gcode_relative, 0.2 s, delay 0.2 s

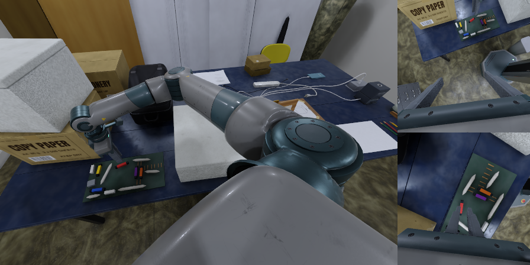R 603 -18 843, -1 -1 -100, -95 31 1, 20. L 373 416 1113, 21 -22 -95, -71 -70 0, 128. Base. Head -45 52. Camera 109 -50 1450, 44 -44 -78, -70 -71 0

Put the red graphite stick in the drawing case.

T1 G91 G1 X0.5 Y0.1 Z-0.5
T2 G91 G1 X-0.2 Y-0.3 Z0.2
